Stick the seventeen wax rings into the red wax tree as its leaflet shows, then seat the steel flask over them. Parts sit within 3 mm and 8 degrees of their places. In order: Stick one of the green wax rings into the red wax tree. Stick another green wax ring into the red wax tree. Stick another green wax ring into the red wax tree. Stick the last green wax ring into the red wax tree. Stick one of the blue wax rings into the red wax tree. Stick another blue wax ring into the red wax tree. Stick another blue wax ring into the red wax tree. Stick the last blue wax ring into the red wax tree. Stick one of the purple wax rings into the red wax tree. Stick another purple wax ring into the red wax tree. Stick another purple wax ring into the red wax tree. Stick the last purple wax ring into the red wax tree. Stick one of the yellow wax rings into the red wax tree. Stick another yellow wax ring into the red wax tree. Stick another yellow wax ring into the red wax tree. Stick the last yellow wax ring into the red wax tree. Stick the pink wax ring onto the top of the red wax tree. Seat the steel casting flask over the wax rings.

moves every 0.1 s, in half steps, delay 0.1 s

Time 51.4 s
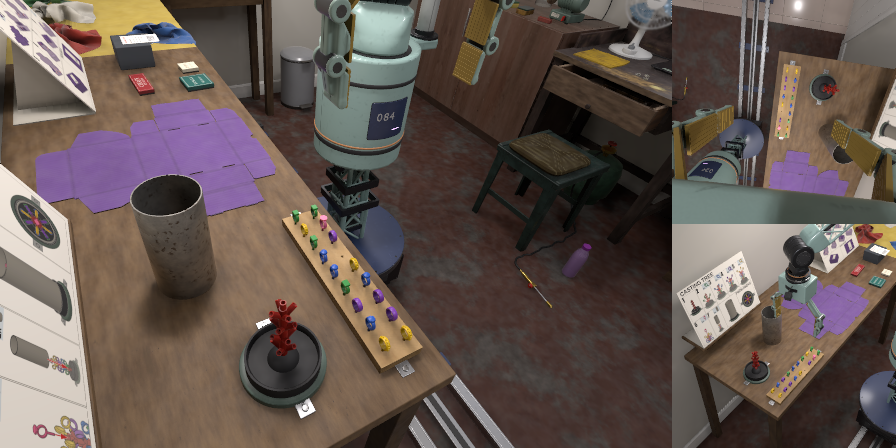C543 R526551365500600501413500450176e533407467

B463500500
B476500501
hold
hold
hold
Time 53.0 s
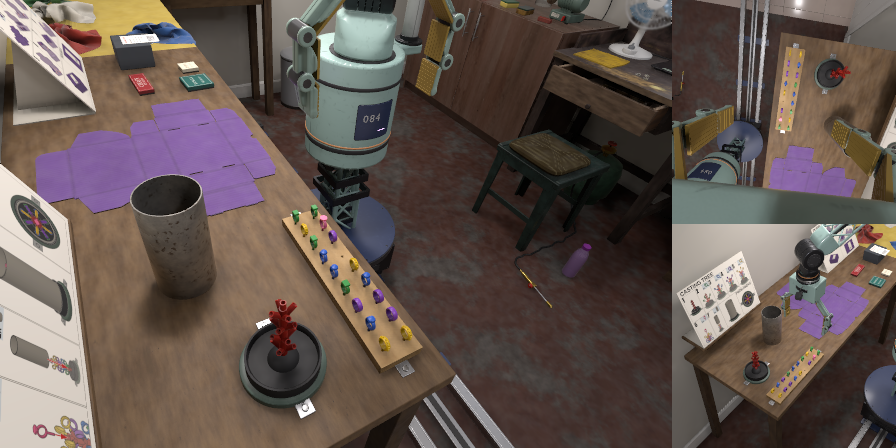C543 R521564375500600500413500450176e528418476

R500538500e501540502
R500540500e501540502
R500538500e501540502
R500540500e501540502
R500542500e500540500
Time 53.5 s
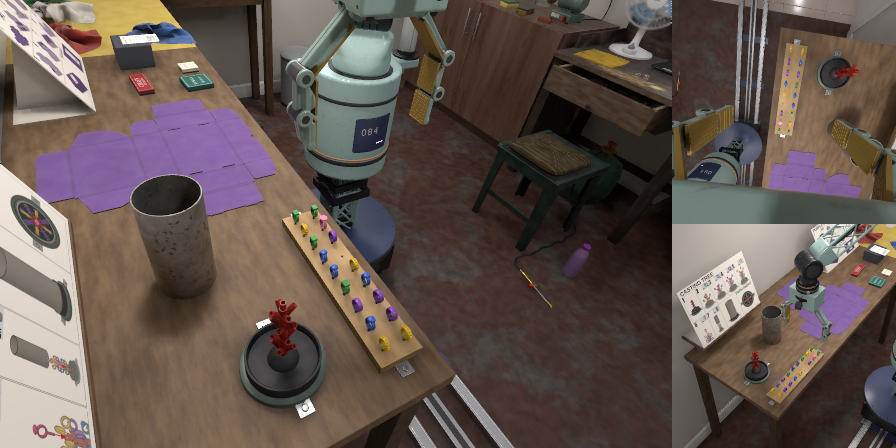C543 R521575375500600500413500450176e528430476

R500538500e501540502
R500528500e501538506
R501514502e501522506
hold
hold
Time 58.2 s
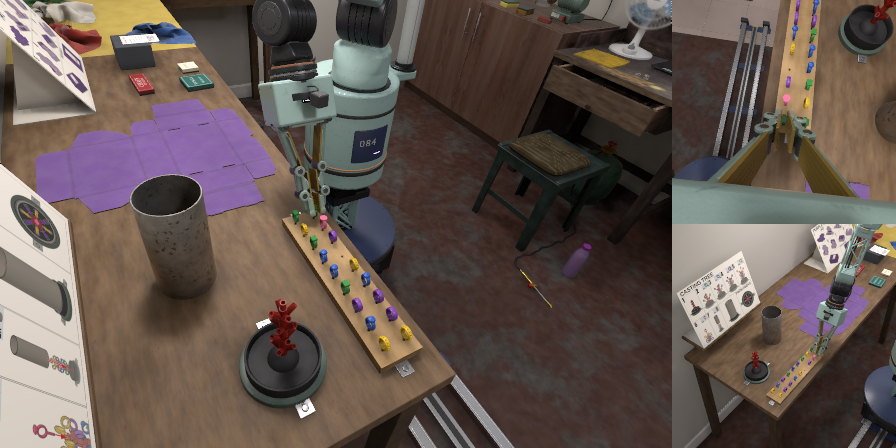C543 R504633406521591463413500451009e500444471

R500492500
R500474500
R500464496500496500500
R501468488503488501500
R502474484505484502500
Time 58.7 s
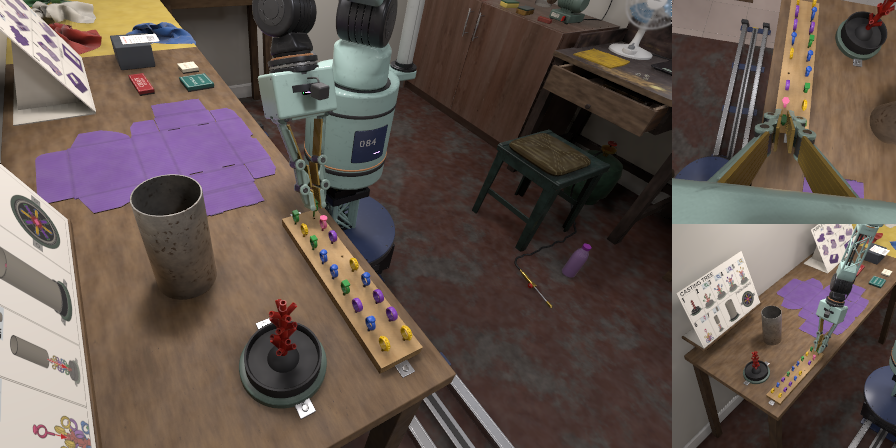C543 R504627405521591463414499449009e503440476

R499478483506480504500
R498482481506476504500
R499488478507474506500
R500490476508470508500
R501490471508466508500
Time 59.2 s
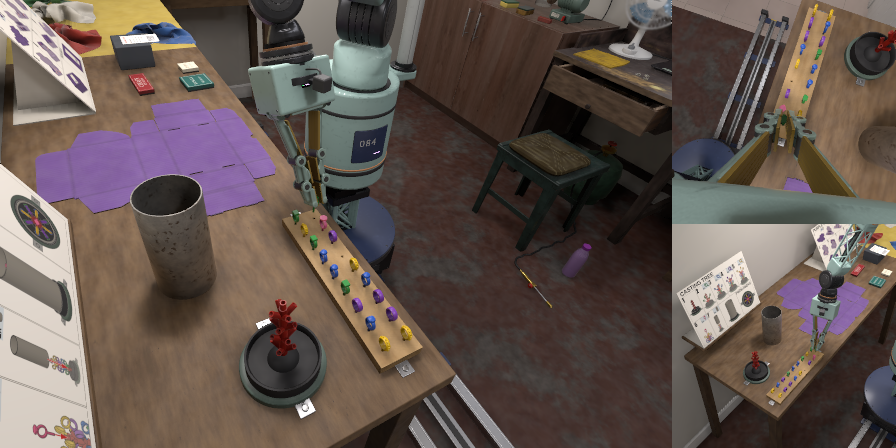C543 R504622400524594474427500431009e504440475

R498492470508464509500
R498494470507464510500
R499494468505466511500
R499494468505466511500
R499494468505466511500
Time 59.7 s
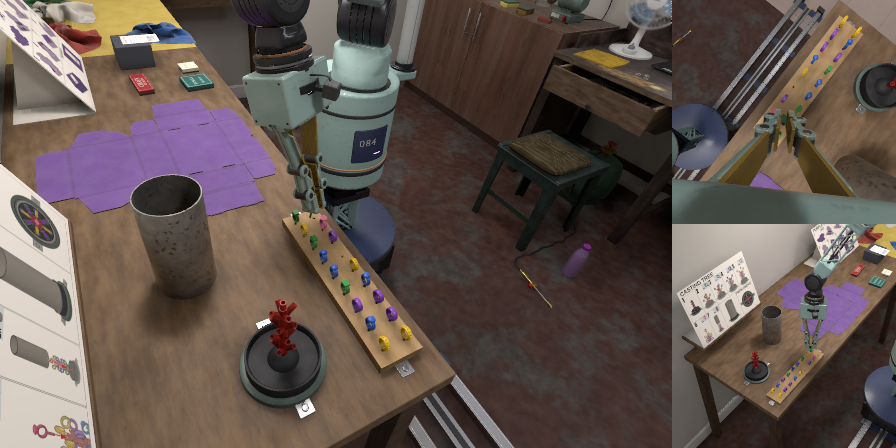C543 R503620391521597489455500411009e507444468

R499496468503464512500
R499496468501464513500
R499496468501466513500
R499498468501466513500
R499498468501464513500
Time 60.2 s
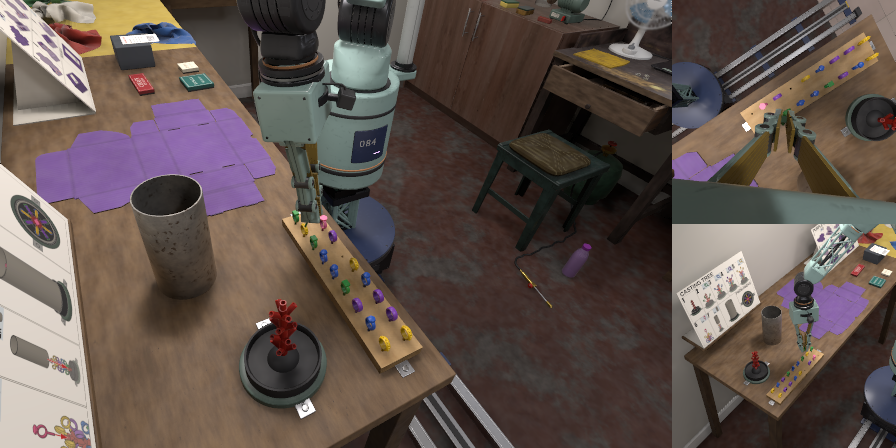C543 R503618383513599499487501401009e511448461

R500498470499464512500
R499498468497466512500
R499498468497466512500
R499498468495464513500
R499500468495464513500
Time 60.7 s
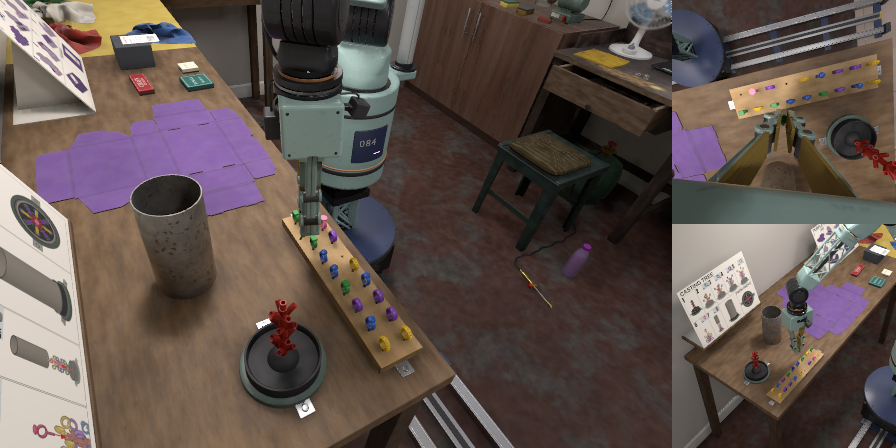C543 R503618374502600501522501402009e516451456

R499498468495464513500
R499498468495464513500
R499498468492464512500
R499498468491466510500
R497498469491466510500
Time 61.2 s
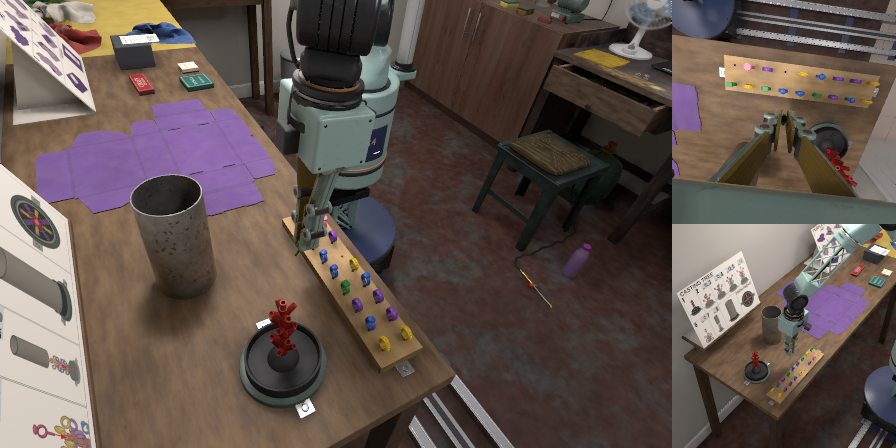C543 R502617365492600495554501416009e520452454

R497500469491464508500
R499500468489464509500
R499500468489466509500
R502498469488466507500
R499500468488464507500
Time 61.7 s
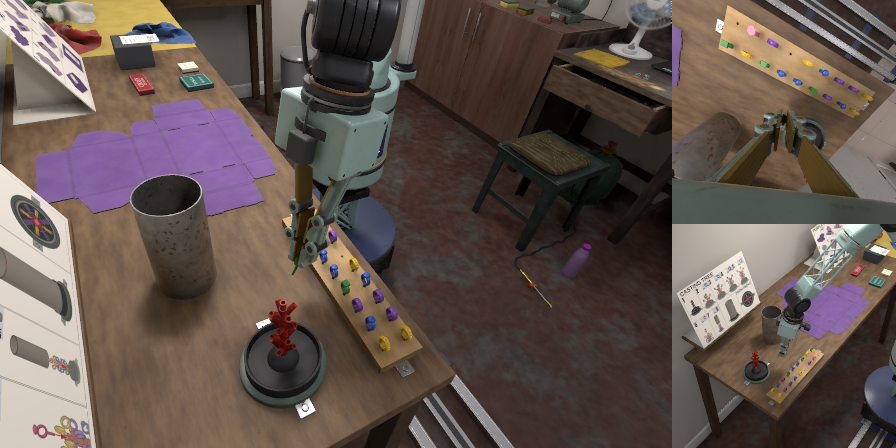C543 R502617356487598484579501439009e522452453

R499500468487464506500
R498500460486466504500
R497502453488468503500
R495506450490474502500
R495512450492482501500
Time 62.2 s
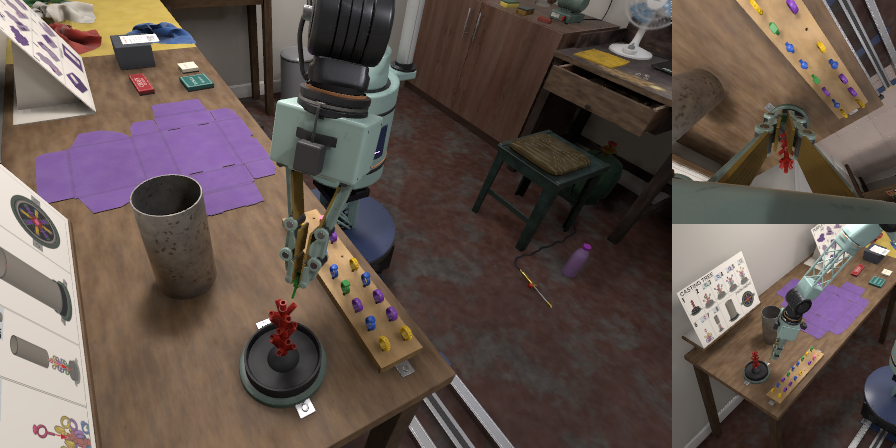C543 R501618345489595471594500467009e520454451

R495512463494490501500
R495512478
R496506491
hold
hold
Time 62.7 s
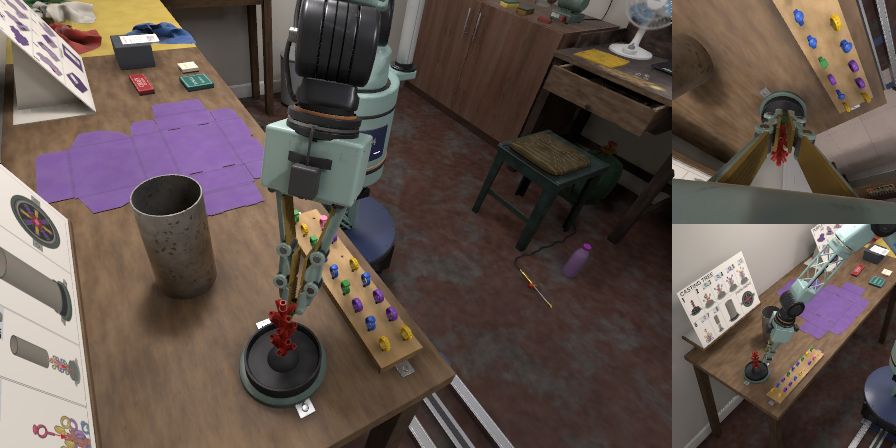C543 R500620337491594467596500473009e519457448

hold
R499506494
R500512489
R499514487
R498510490
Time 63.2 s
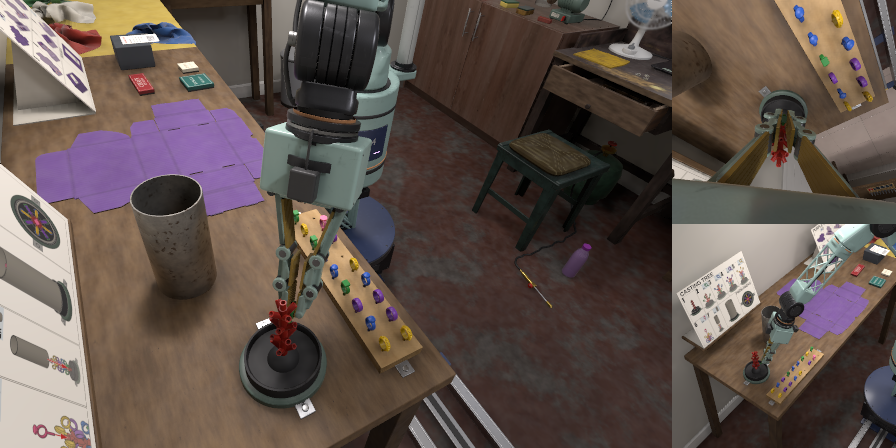C543 R500622336491594467596500473009e518458446

R496510491
R497514488
hold
hold
R498504496500500500517
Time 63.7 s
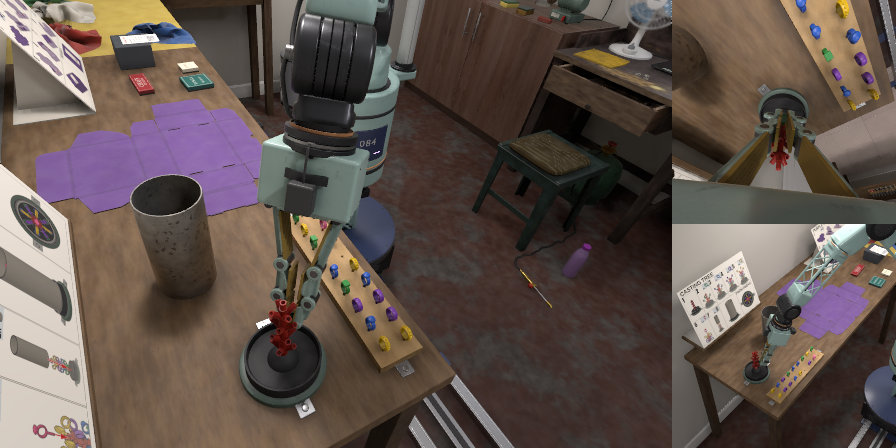C543 R500624334491594467596500473009e518460444

hold
hold
hold
hold
hold
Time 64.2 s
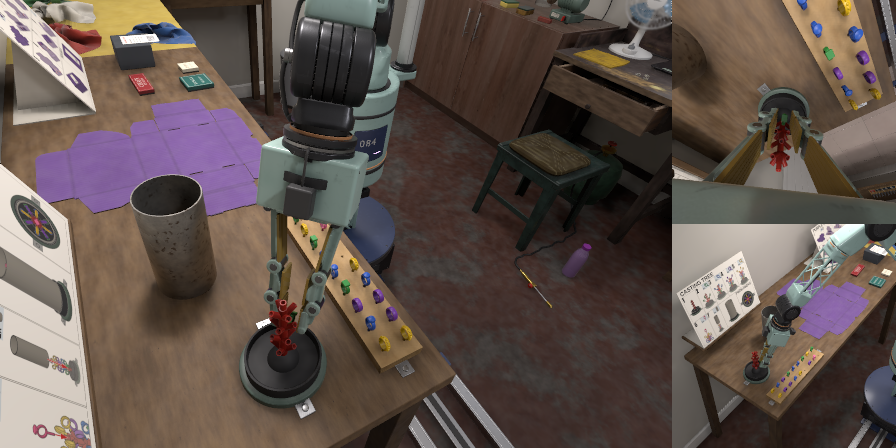C543 R499624334491594467596500473026e518460443

R501498502
R504488509
R506478519
R507470530
R508470538
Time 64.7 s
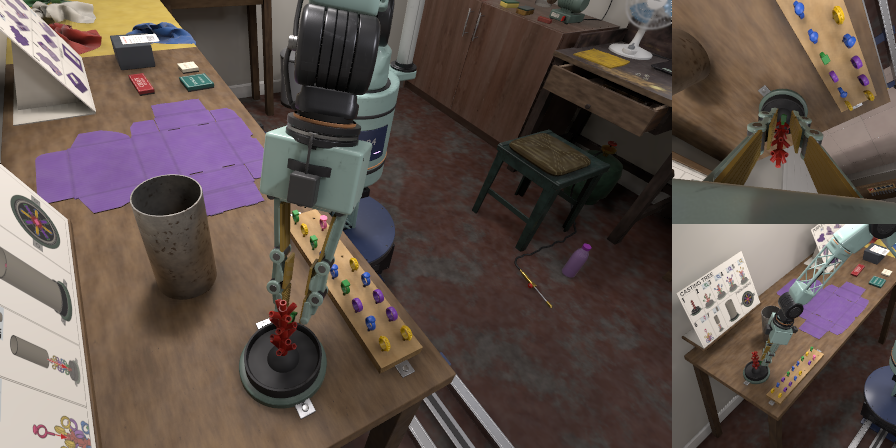C543 R500620338491594467596500473026e519456448

R508476542504510498500
R507486545507522497500
R505494535512530497500
R503496527514534496500
R502502519515536494500
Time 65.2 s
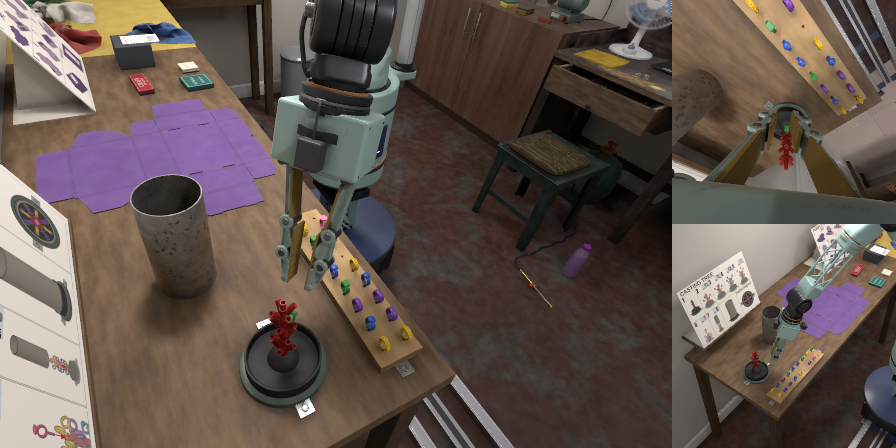C543 R502616348487596474589499454026e522452453

R502502519513536494500
R502502519512534493500
R502500519510534493500
R500500520509536492500
R503500521509536492500
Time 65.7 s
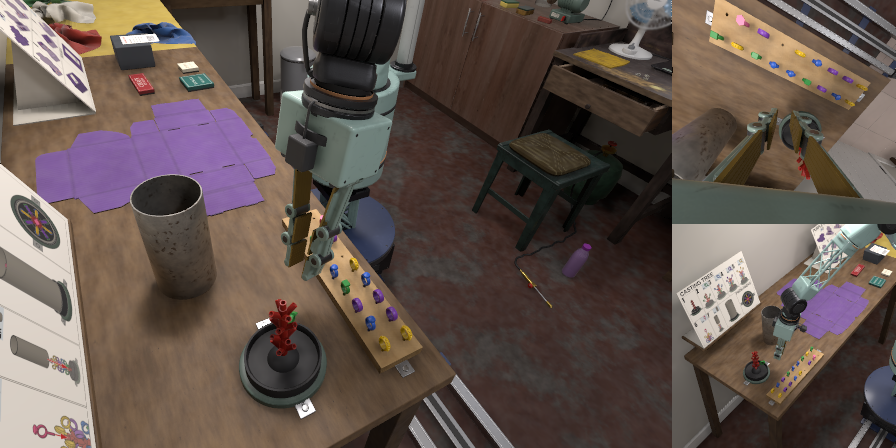C543 R503616354488599488568499427026e522454451

R502500519509534492500
R504502518509534490500
R502502519508534488500
R500502520506534489500
R500502520506534489500
